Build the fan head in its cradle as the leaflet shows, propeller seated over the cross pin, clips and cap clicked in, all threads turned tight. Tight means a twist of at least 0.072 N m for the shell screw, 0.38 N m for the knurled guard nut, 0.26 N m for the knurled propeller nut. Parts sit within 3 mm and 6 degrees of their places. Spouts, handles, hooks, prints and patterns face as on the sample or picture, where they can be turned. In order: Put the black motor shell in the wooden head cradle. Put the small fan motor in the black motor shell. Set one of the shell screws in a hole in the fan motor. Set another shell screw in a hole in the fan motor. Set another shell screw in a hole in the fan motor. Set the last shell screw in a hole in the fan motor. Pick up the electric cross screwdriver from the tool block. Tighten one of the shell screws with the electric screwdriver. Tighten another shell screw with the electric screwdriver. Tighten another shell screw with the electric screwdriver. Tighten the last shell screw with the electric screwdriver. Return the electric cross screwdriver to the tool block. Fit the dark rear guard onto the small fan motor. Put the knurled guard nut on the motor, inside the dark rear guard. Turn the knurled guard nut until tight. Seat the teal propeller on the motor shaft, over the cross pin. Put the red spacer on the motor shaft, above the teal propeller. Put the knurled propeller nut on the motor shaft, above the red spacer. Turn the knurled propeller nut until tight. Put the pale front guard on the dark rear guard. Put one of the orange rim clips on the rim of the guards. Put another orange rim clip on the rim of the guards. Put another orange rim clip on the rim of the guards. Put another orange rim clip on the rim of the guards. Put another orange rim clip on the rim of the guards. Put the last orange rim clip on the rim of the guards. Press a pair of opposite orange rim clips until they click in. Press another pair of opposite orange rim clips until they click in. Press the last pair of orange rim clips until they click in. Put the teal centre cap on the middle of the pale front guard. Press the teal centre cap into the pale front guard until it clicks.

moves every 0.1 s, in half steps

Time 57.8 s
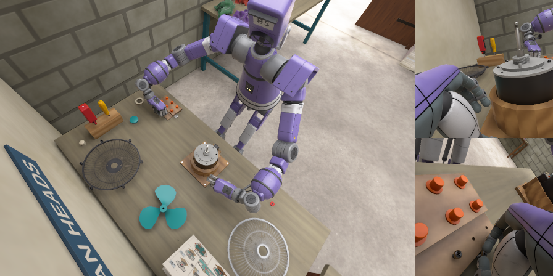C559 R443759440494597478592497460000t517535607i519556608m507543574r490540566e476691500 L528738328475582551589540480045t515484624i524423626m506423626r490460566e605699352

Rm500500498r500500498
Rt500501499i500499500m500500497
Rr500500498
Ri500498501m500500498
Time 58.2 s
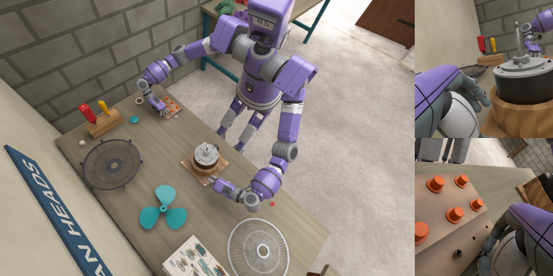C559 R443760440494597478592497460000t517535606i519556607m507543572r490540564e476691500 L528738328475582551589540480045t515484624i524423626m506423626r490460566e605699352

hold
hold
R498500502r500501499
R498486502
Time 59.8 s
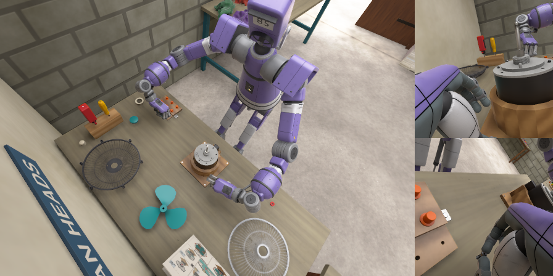C559 R452747424495597477594497465000t517535606i519555608m507543571r490541562e474690498 L528738328475582551589540480045t515484624i524423626m506423626r490460566e605699352

R551458405498492498500
R551460407498490498500
R551462407497490496500
R553462405498492498500e494502430
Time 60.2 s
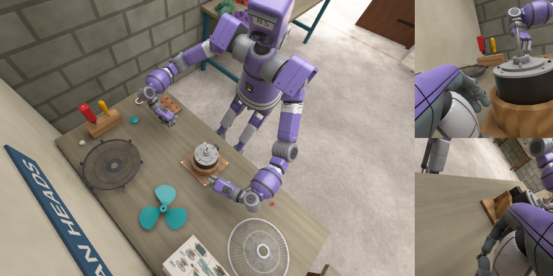C559 R462739405498597476596495471000t517535606i519555608m507543571r490541562e474693486 L528738328475582551589540480045t515484624i524423626m506423626r490460566e605699352

R553464405498492498500
R553464405498492498500
R553464407500492498500
R553464407498492498500
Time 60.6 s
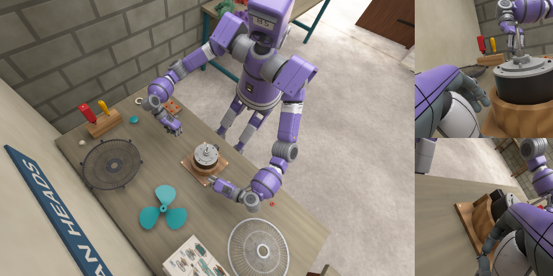C559 R472732388500597475597494476000t517535606i519555608m507543571r490541562e474692470 L528738328475582551589540480045t515484624i524423626m506423626r490460566e605699352

R553466407498490498500
R555466409498490498500
R557468411498492498500
R562470412498492498500
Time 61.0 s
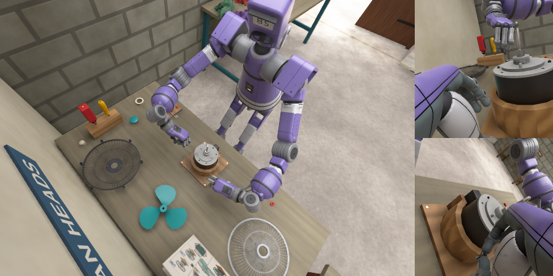C559 R485725367503596474598492483000t517535606i519555608m507543571r490541562e477690451 L528738328475582551589540480045t515484624i524423626m506423626r490460566e605699352

R566472413498492498500
R570474417498492498500
R577482422500492500500
R590494436500492500500
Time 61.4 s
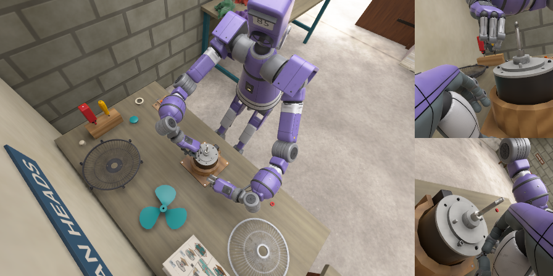C559 R500720350505596474599491489000t517535606i519555608m507543571r490541562e484685434 L528738328475582551589540480045t515484624i524423626m506423626r490460566e605699352

R594508454498492498500
R583522471498492498500e533512477
R562530483498494498500e524512486
R531522493
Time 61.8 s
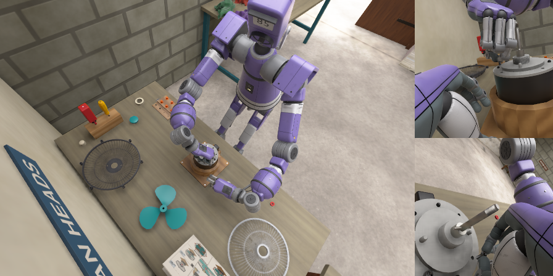C559 R515725345508596473599490494000t517535606i519555608m507543571r490541562e492686427 L528738328475582551589540480045t515484624i524423626m506423626r490460566e605700352

hold
R500500500
hold
R500502500
R498506498
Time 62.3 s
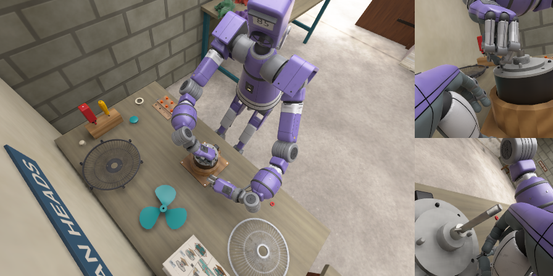C559 R516725345508596473599490494000t517535606i519555608m507543571r490541562e492687427 L528738328475582551589540480045t515484624i524423626m506423626r490460566e605699352

R496512499500500498500
R496512499
R498512500
hold
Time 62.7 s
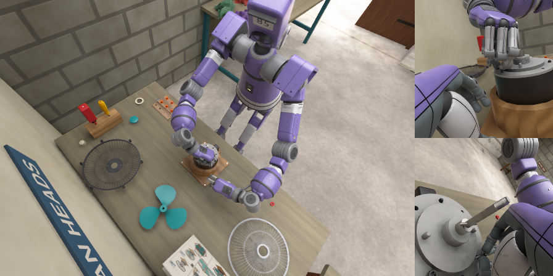C559 R515728344509596473599489494000t517535606i519555608m507543571r490541562e493687427 L528738328475582551589540480045t515484624i524423626m506423626r490460566e605700352

hold
hold
R500504498
R502506498
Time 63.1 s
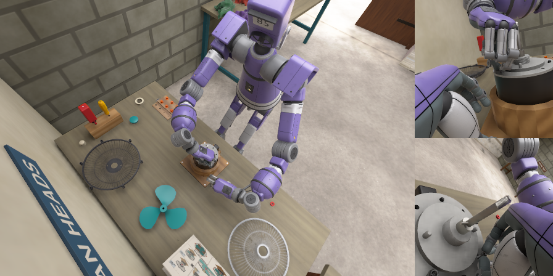C559 R515728344509596473599489494000t517535606i519555608m507543571r490541562e493688427 L528738328475582551589540480045t515484624i524423626m506423626r490460566e605699352

R502506500
hold
hold
hold
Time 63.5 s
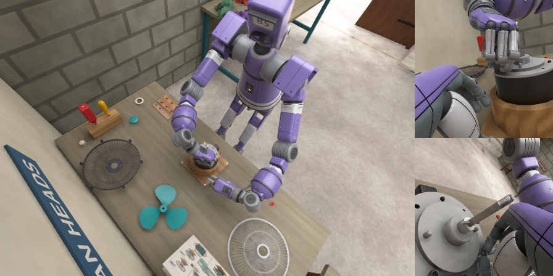C559 R516729344509596473599489494000t517535606i519555608m507543571r490541562e493688427 L528738328475582551589540480045t515484624i524423626m506423626r490460566e605699352

R500496500
R500490500
R500486500
R500488500
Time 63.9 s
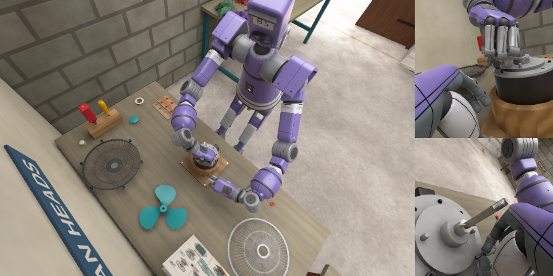C559 R516727344509596473599489494000t517535606i519555608m507543571r490541562e493687427 L528738328475582551589540480045t515484624i524423626m506423626r490460566e605700352

R500492500
hold
hold
hold
R498504498502498498500
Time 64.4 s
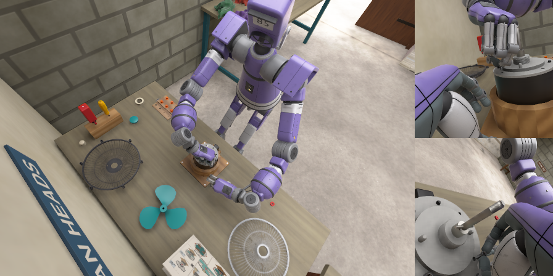C559 R516726344509596473599489494000t517535606i519555608m507543571r490541562e493687427 L528738328475582551589540480045t515484624i524423626m506423626r490460566e605700352

R498506498
R500508500502500498500
R502508500
R500506500
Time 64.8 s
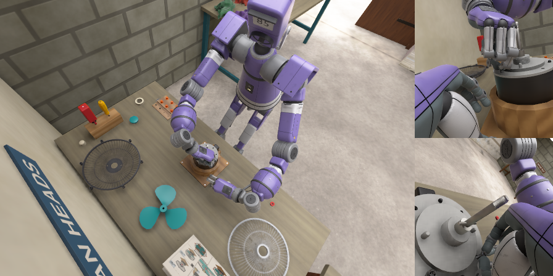C559 R515728344510596474599488494000t517535606i519555608m507543571r490541562e493687426 L528738328475582551589540480045t515484624i524423626m506423626r490460566e605700352

hold
hold
R500504500
R500508502
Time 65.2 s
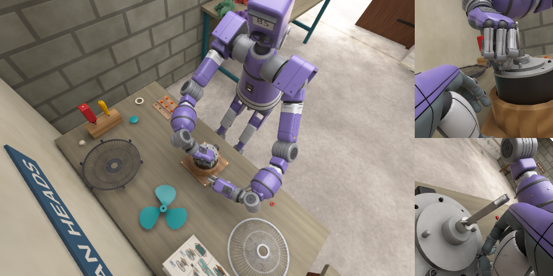C559 R515728344510596474599488494000t517535606i519555608m507543571r490541562e494687426 L528738328475582551589540480045t515484624i524423626m506423626r490460566e605699352

hold
hold
hold
R500496500
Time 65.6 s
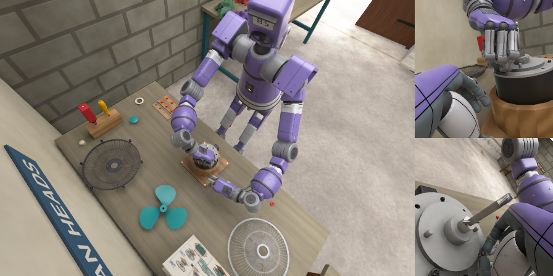C559 R515729344510596474599488494000t517535606i519555608m507543571r490541562e494687426 L528738328475582551589540480045t515484624i524423626m506423626r490460566e605699352

R500490500
R500488500
R500488500
R500492500
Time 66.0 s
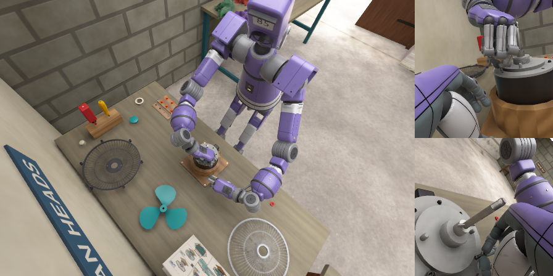C559 R515726344510596474599488494000t517535606i519555608m507543571r490541562e493687426 L528738328475582551589540480045t515484624i524423626m506423626r490460566e605700352

hold
hold
R500506498500500498500
R502512498502500498500
hold
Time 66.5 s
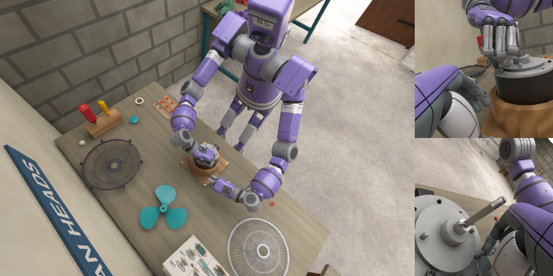C559 R516727344511596474599487494000t517535606i519555608m507543571r490541562e494687426 L528738328475582551589540480045t515484624i524423626m506423626r490460566e605700352

R500504500
hold
hold
R500504500
R500508500
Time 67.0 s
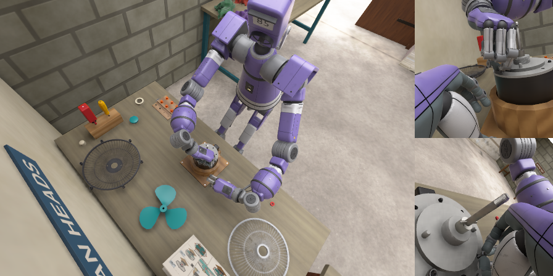C559 R515728344511596475599487494000t517535606i519555608m507543571r490541562e494687426 L528738328475582551589540480045t515484624i524423626m506423626r490460566e605699352

hold
hold
hold
R500498502
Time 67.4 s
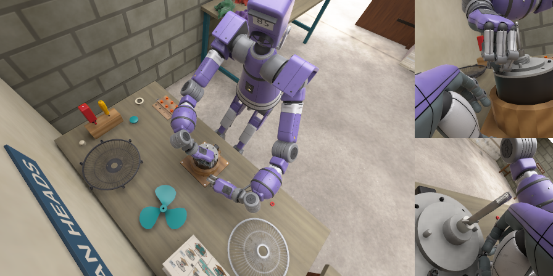C559 R516729344511596475599487494000t517535606i519555608m507543571r490541562e494687426 L528738328475582551589540480045t515484624i524423626m506423626r490460566e605699352

R500496502
R500496502
hold
hold
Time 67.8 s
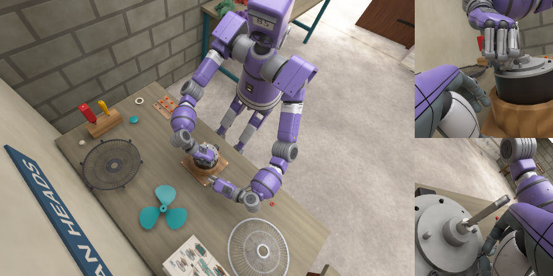C559 R516728345511596475599487494000t517535606i519555608m507543571r490541562e494687426 L528738328475582551589540480045t515484624i524423626m506423626r490460566e605700352

hold
R500502500
R502506498
hold
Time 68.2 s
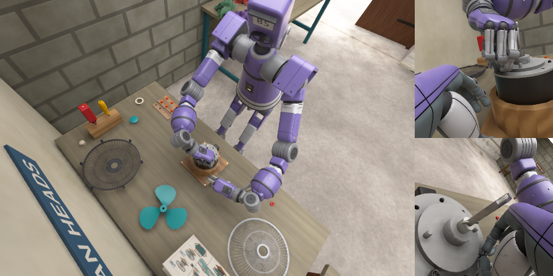C559 R516729344511596475599487494000t517535606i519555608m507543571r490541562e494687426 L528738328475582551589540480045t515484624i524423626m506423626r490460566e605699352

hold
hold
R496498503
hold
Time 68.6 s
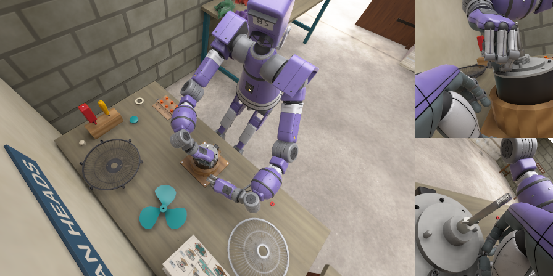C559 R516729344511596475599487494000t517535606i519555608m507543571r490541562e494687426 L528738328475582551589540480045t515484624i524423626m506423626r490460566e605699352

R498498502
R500498500
hold
hold
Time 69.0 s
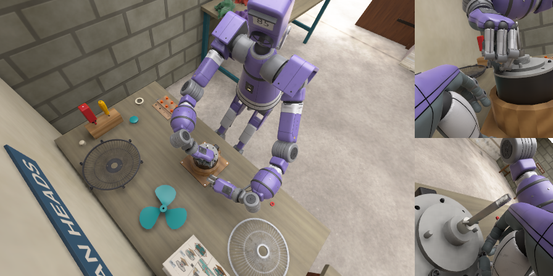C559 R515728345511596475599487494000t517535606i519555608m507543571r490541562e494687426 L528738328475582551589540480045t515484624i524423626m506423626r490460566e605700352

R500502500
hold
hold
R500502500
hold
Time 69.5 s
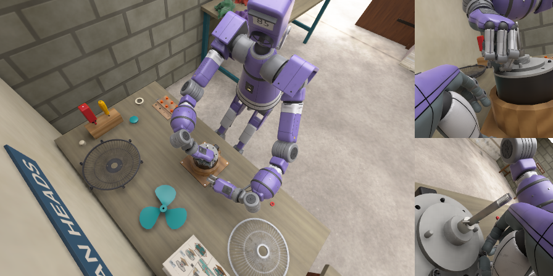C559 R515729345511596475599487494000t517535606i519555608m507543571r490541562e494687426 L528738328475582551589540480045t515484624i524423626m506423626r490460566e605699352

hold
R502500500
R502502498
hold
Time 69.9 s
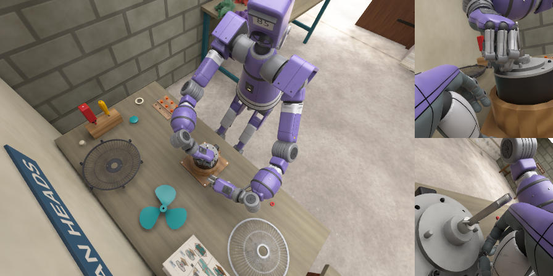C559 R516729344511596475599487494000t517535606i519555608m507543571r490541562e494687426 L528738328475582551589540480045t515484624i524423626m506423626r490460566e605699352

hold
R500500500
hold
hold
